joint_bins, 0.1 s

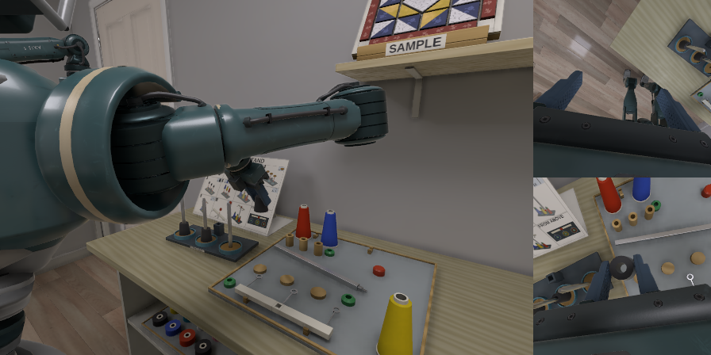R joints 104 60 -107 131 -122 90 106, 438 -278 1005, 48 -30 -83, -54 -84 -1, 33. L joints 136 41 -119 72 -59 104 -154, 494 308 1231, 0 0 -100, 0 -100 0, 110. Torso joints 411. Base. Camera -224 -430 1217, 96 20 -22, 20 -98 -1

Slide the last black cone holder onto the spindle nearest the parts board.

127 121 131 127 129 124 121 1 128 128 128 128 128 128 128 255 128 128 128 128
